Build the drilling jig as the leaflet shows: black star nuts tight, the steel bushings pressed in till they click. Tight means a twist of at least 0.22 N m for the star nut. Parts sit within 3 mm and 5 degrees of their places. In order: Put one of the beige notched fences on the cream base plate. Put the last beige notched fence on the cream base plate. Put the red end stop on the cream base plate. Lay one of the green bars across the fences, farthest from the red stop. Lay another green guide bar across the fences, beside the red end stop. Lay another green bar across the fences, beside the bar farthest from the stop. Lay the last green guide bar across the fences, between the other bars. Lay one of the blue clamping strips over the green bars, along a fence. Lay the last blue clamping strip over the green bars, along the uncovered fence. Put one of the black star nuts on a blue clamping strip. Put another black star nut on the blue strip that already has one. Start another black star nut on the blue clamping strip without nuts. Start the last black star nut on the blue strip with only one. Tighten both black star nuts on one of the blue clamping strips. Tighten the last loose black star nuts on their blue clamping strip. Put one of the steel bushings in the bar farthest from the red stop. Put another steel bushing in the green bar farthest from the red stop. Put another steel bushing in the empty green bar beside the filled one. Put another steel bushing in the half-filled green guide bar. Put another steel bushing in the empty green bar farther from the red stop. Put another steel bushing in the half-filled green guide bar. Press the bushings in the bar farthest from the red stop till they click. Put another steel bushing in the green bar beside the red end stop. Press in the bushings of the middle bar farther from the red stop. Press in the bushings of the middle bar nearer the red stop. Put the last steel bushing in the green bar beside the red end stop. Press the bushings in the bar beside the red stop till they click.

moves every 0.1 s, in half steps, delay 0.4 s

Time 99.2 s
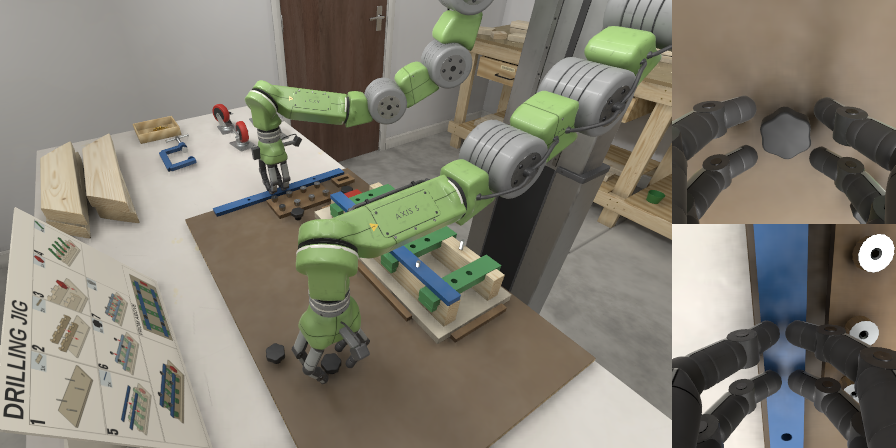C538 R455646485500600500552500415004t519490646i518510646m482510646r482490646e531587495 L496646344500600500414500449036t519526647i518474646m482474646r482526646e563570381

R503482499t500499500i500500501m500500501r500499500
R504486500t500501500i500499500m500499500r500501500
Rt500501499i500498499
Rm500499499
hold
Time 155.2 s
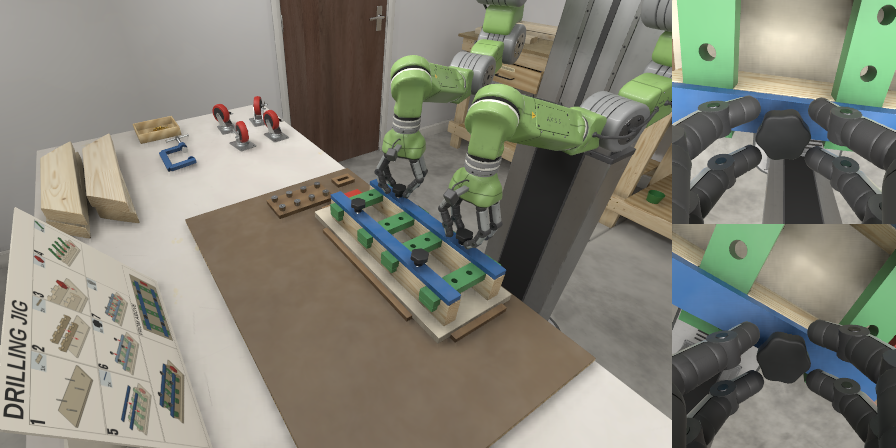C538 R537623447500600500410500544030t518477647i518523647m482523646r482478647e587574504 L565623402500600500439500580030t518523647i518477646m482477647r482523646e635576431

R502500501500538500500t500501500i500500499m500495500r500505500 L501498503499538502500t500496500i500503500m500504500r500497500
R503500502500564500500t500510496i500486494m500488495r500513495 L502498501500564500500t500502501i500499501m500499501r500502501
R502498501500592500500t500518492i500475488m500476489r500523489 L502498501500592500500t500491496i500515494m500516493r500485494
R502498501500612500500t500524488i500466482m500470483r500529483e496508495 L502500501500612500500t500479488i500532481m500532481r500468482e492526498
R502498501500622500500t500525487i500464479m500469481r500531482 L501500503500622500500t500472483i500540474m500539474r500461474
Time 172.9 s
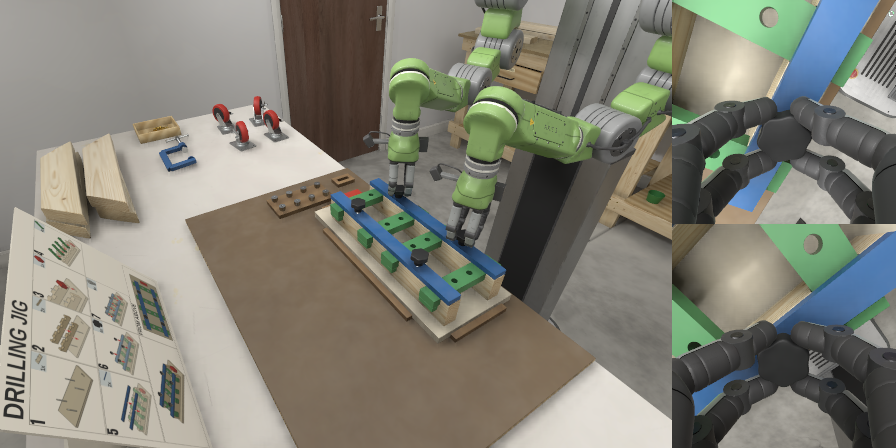C538 R537624447500600500534500594008t520488644i518512644m482512645r482488644e586581503 L564624402500600500573500569007t520511644i518488645m482488644r482512645e634582430

R502496501500624500500e500492500 L502498504500624500500
R502496501500624500500 L503498502500624500500e498492499
R501496503500624500500e498498499 L503498502500626500500
R501496503500624500500 L503498502500626500500e498494499
R501496503500624500500e499498497 L503498502500624500500
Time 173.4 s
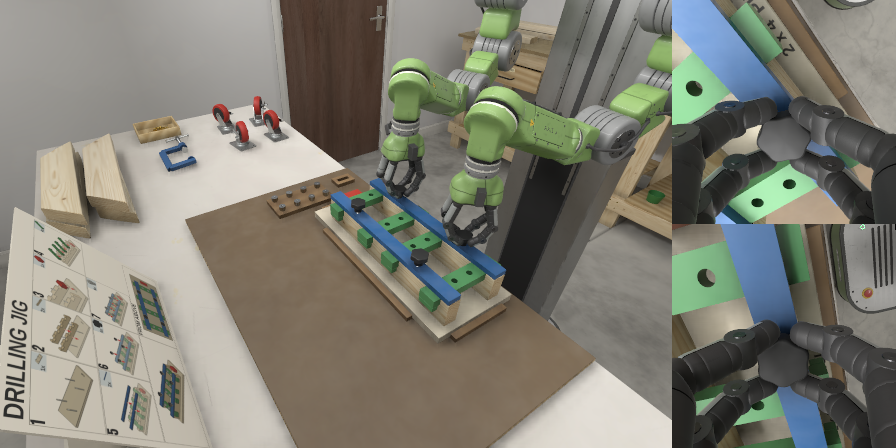C538 R537625447501600500599499511006t520490643i518512644m482511645r482488644e586584503 L564624402500600500594500465007t520510644i518488645m482488644r482512645e633583430

R501496503500626500500 L503498502500624500500e500494500
R501496503500626500500e501494498 L503498502498624499500
R502496501500624500500 L503498502500624500500e500496500
R503496502501624498500e499496497 L503498502500624500500
R502496504500624500500e497498498 L502498501500624500500e498498499
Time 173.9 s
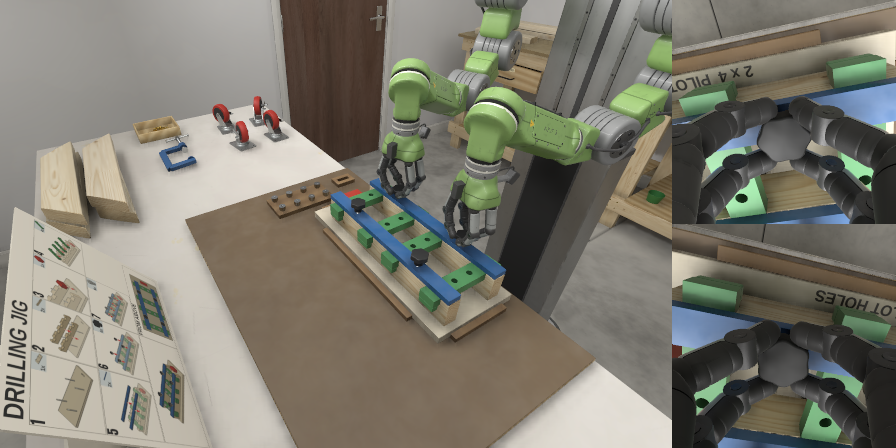C538 R537625447500600499553499415005t520491643i518512644m482511645r482488644e586585503 L564624402500600501509501400007t520510644i518488645m482488644r482512645e633583430

R503496502500624500500e498496499 L502498501499624502500e498494499
R503496502500624500500e500496500 L503498502499624502500
R503496502498624499500 L502498501499624502500i501538474m501536476r501462474e500502500
R503496502498624499500 L502498501500624500500
R503496502500624500500 L502498501500624500500
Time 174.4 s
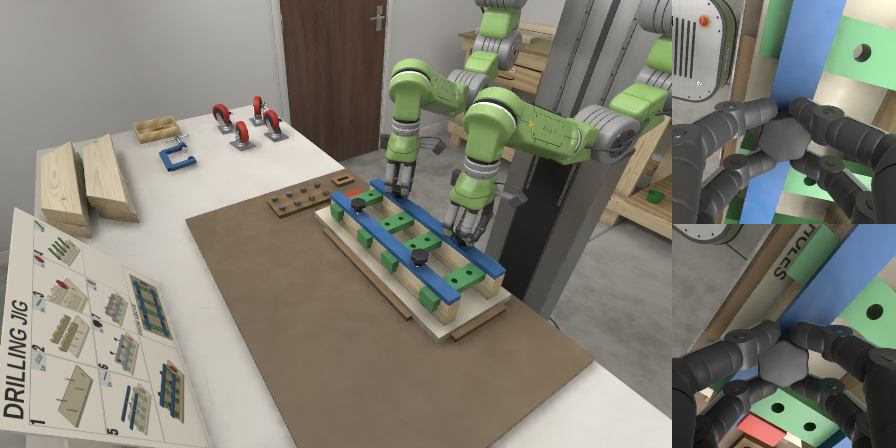C538 R537625447499600500447500415005t520491643i518512644m482511645r482488644e586585503 L564624402500600500415501447007t520510644i518488645m482488644r482512645e633582430

R503496502500624500500 L502498504500624500500i501538475m501536476r501462474
R501496503498596499500 L502498504500596500500i501538475m501536476r501462474
R501496503498548499500 L501498503500550500500i501537475m501536476r501462474
Li501538474m501536476r501462474
R501496503 Li501538474m501536476r501462474
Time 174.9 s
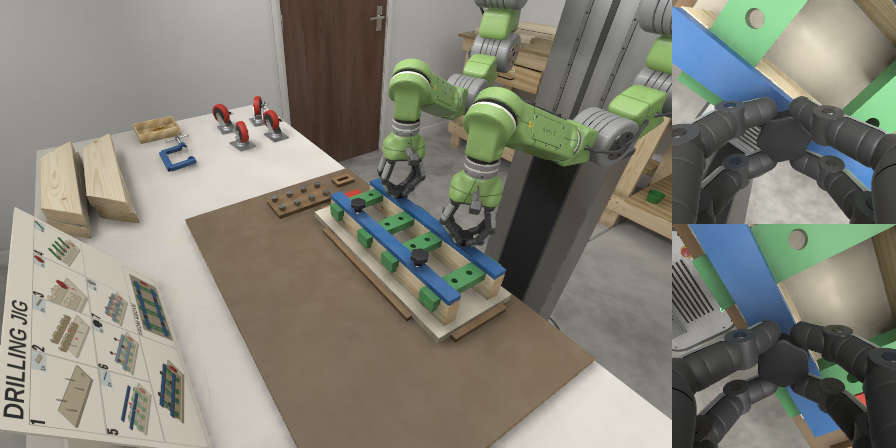C538 R537625447499600501400499510005t520491643i518512644m482511645r482488644e585588502 L565624402500600500415500553007t520510644i518488645m482489644r482512645e633585430

Li501538474m501536476r501462474
Li501538475m501536476r501462474
Rt498521488m500464476r500536477 Lt498483491i501530482m501529483r501470482
R503496502t499514493i500473485m500473485r500527485 L501498503500498500500t499494498i500511496m500511496r500489496
R504496500500496500500t499499500i500493497m500494497r500507497 L502498501500494500500t500501500i500500501m500500501r500500501
R504496500500490500500t499488503i500509502m500509502r500492502 L503498502500490500500t500501500i500499500m500499500r500501500
R504496500500482500500t498487503i500511502m500512502r500490502 L503500502500482500500t500501499i500499499m500499499r500501499
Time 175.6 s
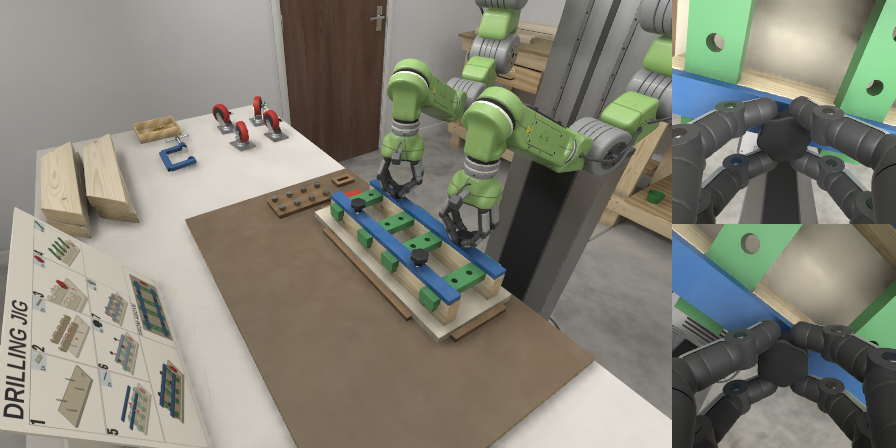C538 R537625447500600500405500530005t521491643i518512644m482511644r482488644e584589501 L564624402500600500429500570007t520510644i518488645m482488644r482512645e631589429

R504498500500462500500t498487503i500511502m500512502r500489502 L502500501500462500500t500501499i500499499m500499499r500502499
R504500500500438500500t498494501m500508501 L502498501500436500500t499505500i500495500m500496500r500505500
R503500502500410500500t499499500i500502500m500502500r500498500 L502498501500410500500t499508502i500493501m500493501r500507501
R501500503500392500500i500499500m500499500r500501500 L501500503500392500500t498510502i500492501m500492501r500508501
R501498503500386500500t500502500e505474508 L501500503499384502500t499505502i500496501m500495501r500505501e502490501
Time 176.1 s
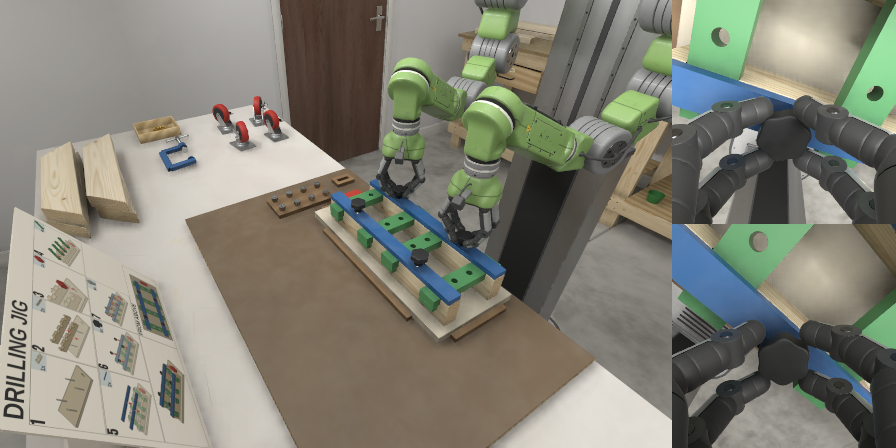C538 R537624447500600500401500516028t519478646i518521647m482521647r482479646e585588501 L564624402500600500419500558013t520513644i518485645m482485645r482515645e632588429

R502498501500384500500 L503498502499384502500m500498501r500502501
R502498501498382499500 L502496501500382500500
R502500501500382500500 L503500502501382498500
R502498501499382502500 L502498501500382500500
R502500501499382502500 L502498501500384500500
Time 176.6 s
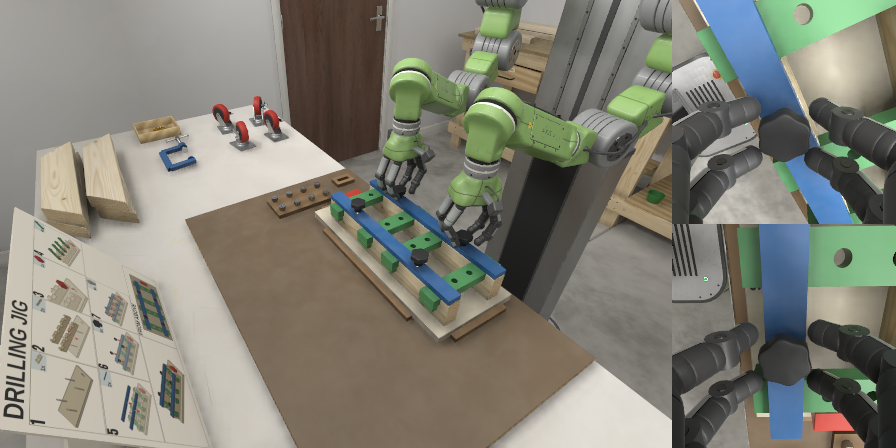C538 R537624447500600500428500430030t518477647i518523647m482523647r482477647e586583503 L564624402500600500405500469030t518523647i518477646m482477646r482523646e633584430

R501498503500382500500 L502498501500382500500
R501498503500382500500 L502498501498382499500
R502498501500382500500 L502500501498382499500e500496500
R502500501500382500500 L502500501500384500500
R502500501500382500500 L502498501500382500500e498504499
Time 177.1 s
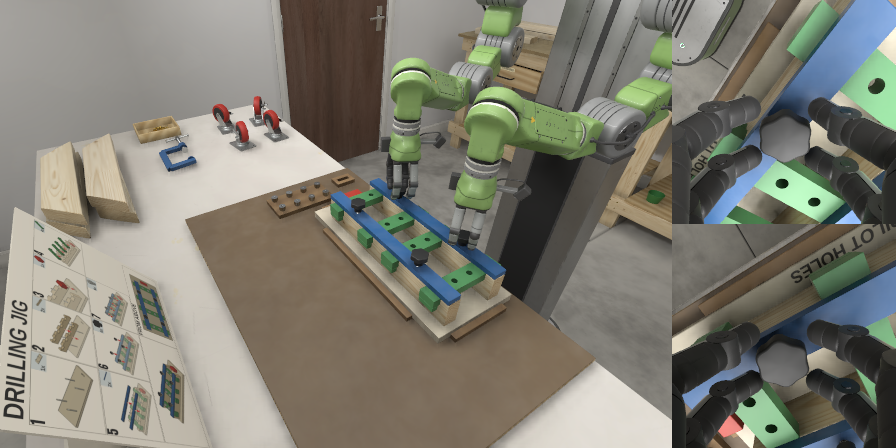C538 R537624447500600500526500404029t518478647i518523647m482523647r482477647e587579504 L565624402500600501480501402029t518522647i518477646m482477647r482523647e634578430

R502498501500384500500e500498500 L502498501500382500500
R502498501499384502500 L501498503499382502500e500500500
R502498501499382502500e498504499 L502500501500382500500e500502500
R502498501500382500500e498506499 L502498501500384500500e498504499
R503500502500382500500 L502498501500384500500e498502499
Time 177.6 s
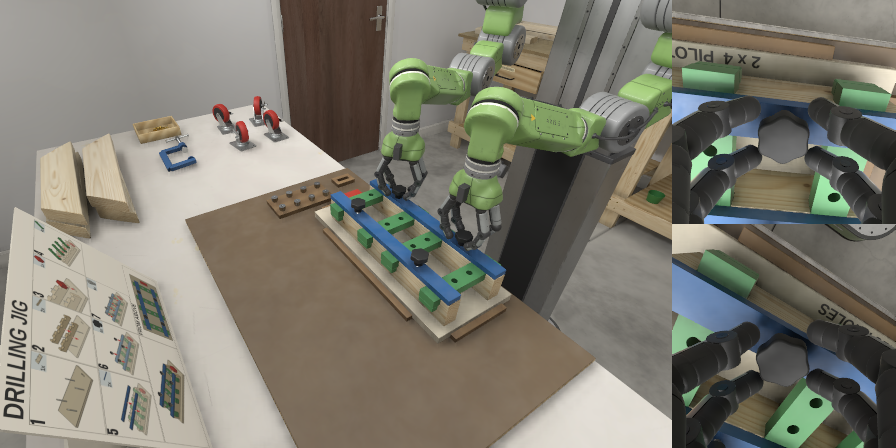C538 R537624447501600500597499476029t518478647i518523647m482523647r482477647e587575504 L565624402500600500576500435029t518522647i518477646m482477647r482523647e635577431

R502498501500384500500e498500499 L502498501500384500500e500500500
R502498501500390500500 L502500501500382500500e500502500
R502500501500428500500 L503500502500380500500
Re500500500 L499496502499390502500e498496499
L502500501500430500500
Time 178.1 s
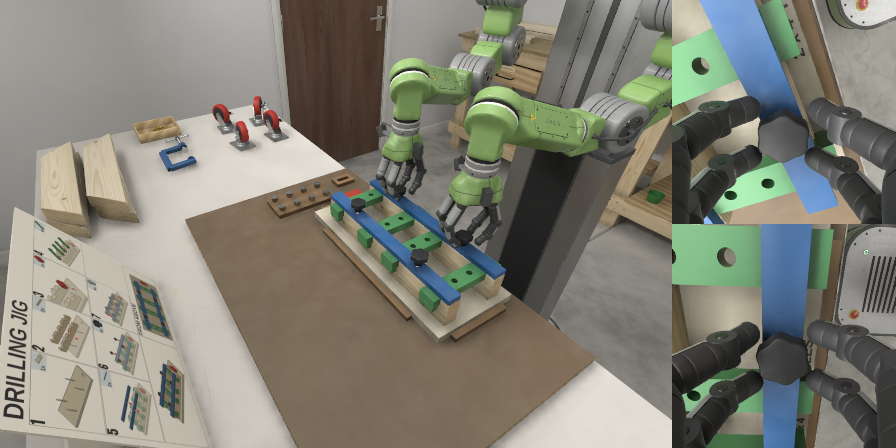C538 R537624447501600500569500573029t518478647i518523647m482523647r482477647e587575504 L564624402500600500594500534029t518522647i518477646m482477647r482523647e635577431

L502498501500474500500
hold
hold
R501498503499502502500t500503500i500497500m500497500r500503500 L502500501500504500500t500497500i500502500m500503500r500497500
R501498503499506502500t500508500i500491500m500491500r500509500 L502500501500506500500t500491500i500508500m500508500r500492500
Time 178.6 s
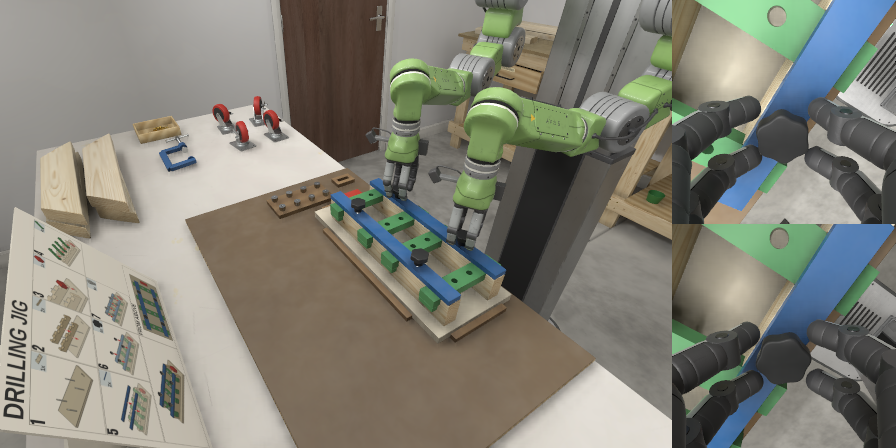C538 R537624447501600500543500590029t518478647i518523647m482523647r482477647e587575504 L564624402500600500547500589029t518522647i518477646m482477647r482523647e635576431

R501498503500510500500t500505500i500494500m500494500r500510500 L502498501499510502500t500497499i500504499m500504499r500496499
R502500501500518500500t500505500i500494500m500494500r500505500 L502498501499516502500t500487495i500519493m500519493r500481493
R502500501500538500500t500501499i500498499m500498499 L502498501500538500500t500499500i500503500m500504500r500497500
R502500501500562500500t500513495i500481492m500481492r500517492 L502498501500564500500t500499500i500502500m500502500r500498500
R501500503500586500500t500522489i500470483m500469483r500529483 L501498503500588500500t500488495i500519492m500518492r500482492
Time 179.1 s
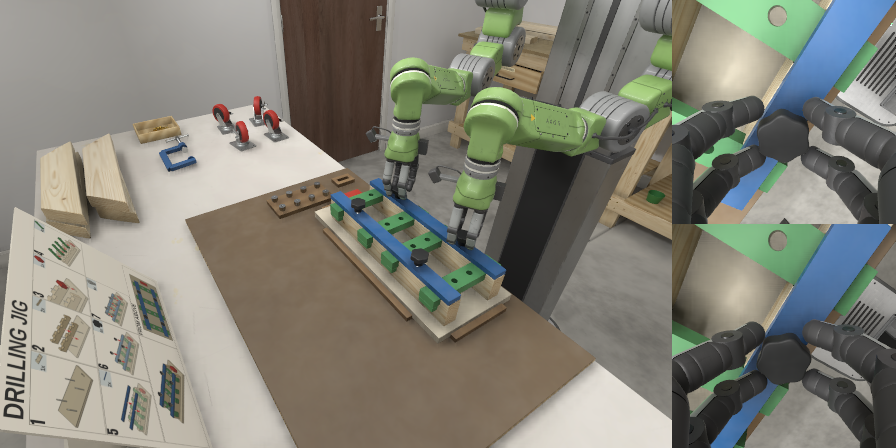C538 R537624447500600500546500589018t518483647i518517647m482517647r482483647e587575504 L564624402500600500550500587019t518517647i518482646m482482647r482518647e635577431

R501498503500600500500t500523488i500467481m500468481r500532481 L501500503500604500500t500475487i500534480m500533480r500466480
R502498501500606500500t500524487i500465479m500466480r500534479 L501500503500612500500t499472483i500540474m500539474r500461474
R502496501500606500500t499526485i500463476m500464477r500537476 L503498502500614500500t499474485i500538475m500537475r500463475
R501496503500606500500t499527484i500461474m500462475r500539474 L502498504500614500500m500535477
R501496503500606500500m500463475 L502498504500614500500t499476486m500535476r500464476
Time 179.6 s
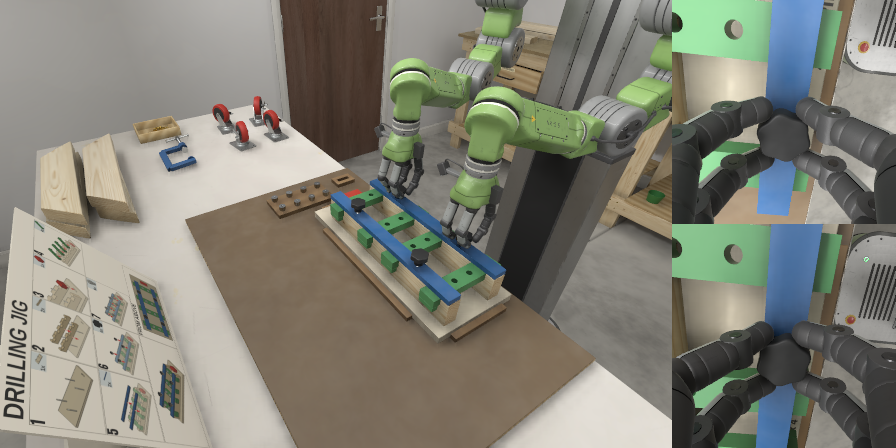C538 R537625447500600500588500547010t519487645i518513645m482512645r482487645e587579504 L564624402500600500591500542010t519512645i518487645m482488645r482513645e634579430

R501496503500608500500t499526485e496508495 L502496504500614500500e495506497
R501496503500608500500t498525485 L503496502500614500500
R501496503500606500500e498504496 L503498502500612500500e497500498
R501496503500608500500i500463475r500537475 L503496502500614500500e500492500
R501496503500608500500t498522487i500464476m500464476r500536476e497498498 L503496502498614499500
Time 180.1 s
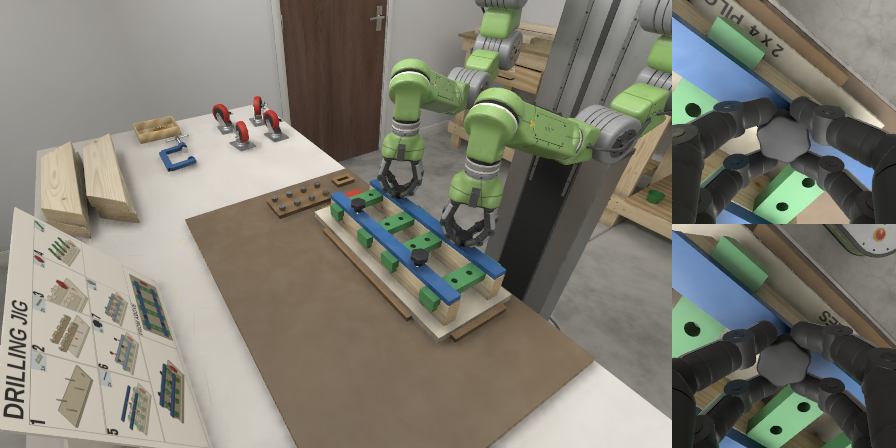C538 R537625447500600500589500454007t520489644i518512645m482511645r482488645e586583503 L564625402500600501583501444008t520511644i518487645m482489644r482512644e634583430

R501496503500608500500e498496499 L503496502498614499500e497500501
R501496503500606500500t498521488i500464477m500465477r500536477e498496499 L503496502500614500500e498498499
R501496503500600500500e498498499 L503496502500614500500e500496500
R501496503500566500500t498520488i500465478m500466478r500535478 L503496502500614500500e498498499
Ri500466478 L503496502500606500500
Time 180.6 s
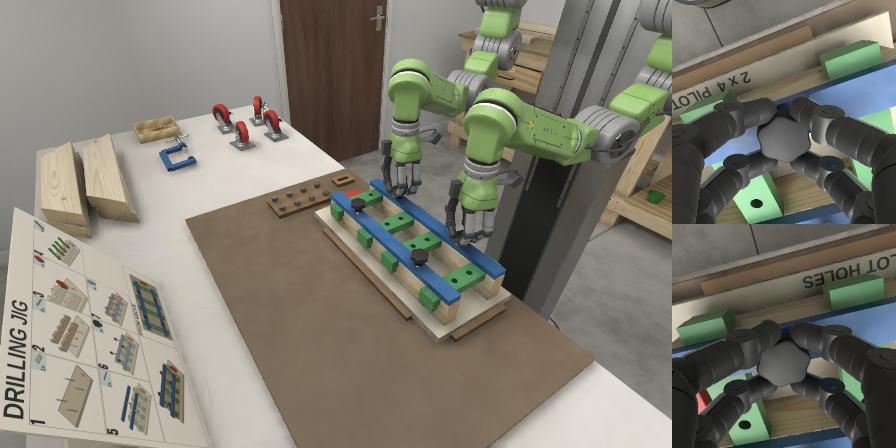C538 R537625447500600500513500401005t521491644i518512645m482512645r482488645e586584503 L564625402500600500496500400007t520510644i518487645m482489644r482512644e633583430

Rm500466479 L503496499499568502500e497502498
Rt498520489r500534479 L503496499499526502500
hold
hold
R502496504500528500500e497496498 L501496498500528500500
